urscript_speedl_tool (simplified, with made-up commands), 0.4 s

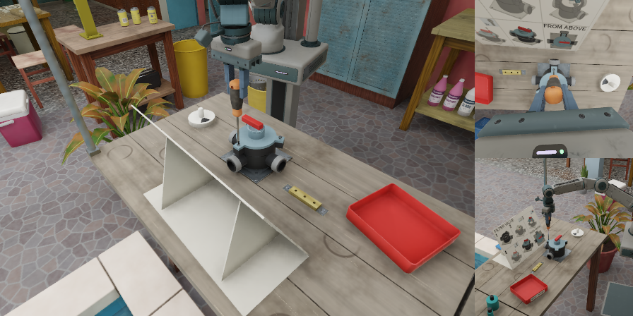R -11 320 634, 0 100 1, -76 0 65, 30. Camera 581, -2 65 76, 100 3 0

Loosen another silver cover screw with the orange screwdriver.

speedl(in_tool([-0.001, 0.002, -0.003, 0.00, -0.01, -2.24]), a=5)
rq_move(208)
